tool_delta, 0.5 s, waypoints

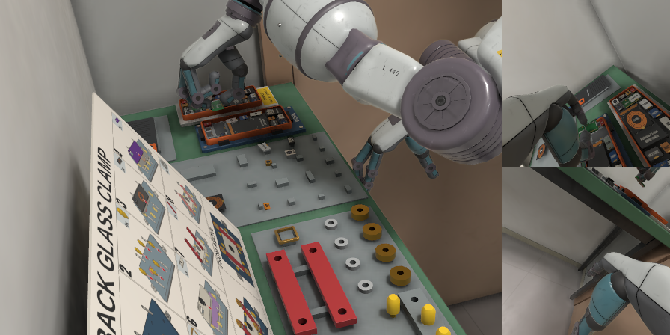R 227 731 1050, 9 100 2, -99 9 -4, 119, tips 21 -14 152, 30 130 154, 6 130 154. L -122 497 996, 3 99 -12, 96 1 27, 6, tips 24 -38 133, 27 -74 136, 9 -54 84. Base. Camera 1407, -6 54 84, 99 11 0

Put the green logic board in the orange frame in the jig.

R500500500499500501500t500500500i500500500m500500500 L505500538500500500494t502497499i500503499m500500500 B500500500
